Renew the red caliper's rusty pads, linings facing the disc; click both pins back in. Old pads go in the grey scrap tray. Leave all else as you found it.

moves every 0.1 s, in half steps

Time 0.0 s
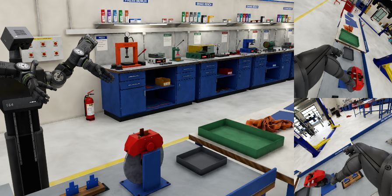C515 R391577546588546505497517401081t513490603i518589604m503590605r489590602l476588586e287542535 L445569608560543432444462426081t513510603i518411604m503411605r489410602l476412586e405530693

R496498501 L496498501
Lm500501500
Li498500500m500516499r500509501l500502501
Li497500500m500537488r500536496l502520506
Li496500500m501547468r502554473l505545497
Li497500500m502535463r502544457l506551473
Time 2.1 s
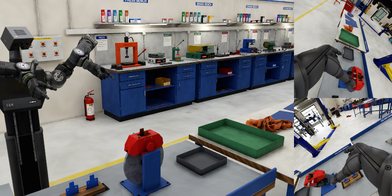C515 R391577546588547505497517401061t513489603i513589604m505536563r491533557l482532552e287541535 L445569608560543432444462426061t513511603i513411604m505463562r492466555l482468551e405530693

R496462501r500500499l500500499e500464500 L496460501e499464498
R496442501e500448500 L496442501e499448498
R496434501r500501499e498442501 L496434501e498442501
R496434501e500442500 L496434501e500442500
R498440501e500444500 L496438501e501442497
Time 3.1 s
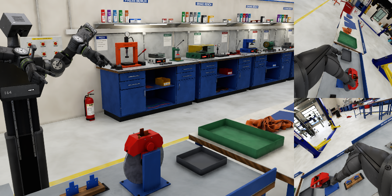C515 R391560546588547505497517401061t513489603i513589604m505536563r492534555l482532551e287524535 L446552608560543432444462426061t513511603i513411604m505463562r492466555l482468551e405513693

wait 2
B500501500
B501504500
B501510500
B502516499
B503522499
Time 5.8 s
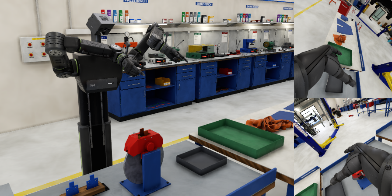C515 R498560585588547503494517402061t513489603i513589604m505536563r492534555l482532551e394524578 L554552646558543431442462428061t513511603i513411604m505463562r492466555l482468551e516512731

B508556498
B507552498
B506548498
B506545498
B506541498
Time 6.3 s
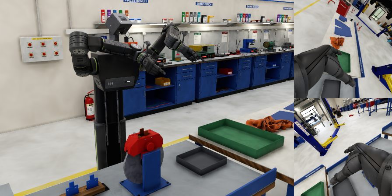C515 R523560594588547502493517402061t513489603i513589604m505536563r492534555l482532551e418524587 L580552654557543430442462429061t513511603i513411604m505463562r492466555l482468551e542512740

B505536499
B504530499
B503525499
B502519499
B502514500
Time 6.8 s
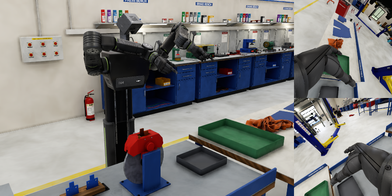C515 R536560598588547502493517402061t513489603i513589604m505536563r492534555l482532551e432524592 L593552658557543430441462429061t513511603i513411604m505463562r492466555l482468551e557512744

B501508500
hold
hold
hold
hold
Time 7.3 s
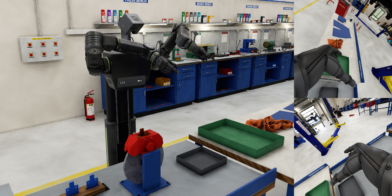C515 R538560599589546502493517402061t513489603i513589604m505536563r492534555l482532551e434524593 L595552659557543430441462429061t513511603i513411604m505463562r492466555l482468551e559512745

hold
hold
R499500503
R496504506504498501500
R495512510514496504500
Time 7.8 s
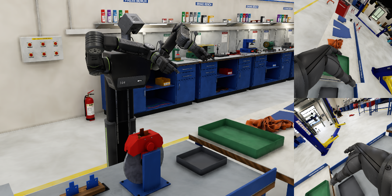C515 R539560599588547502493517402061t513489603i513589604m505536563r492534555l482532551e434524593 L596552659557543430441462429061t513511603i513411604m505463562r492466555l482468551e559513745

R494522519525492506500
R495530529534490507500
R498536541545486507500
R498538554558482507500e491548475
R495534565568478506500
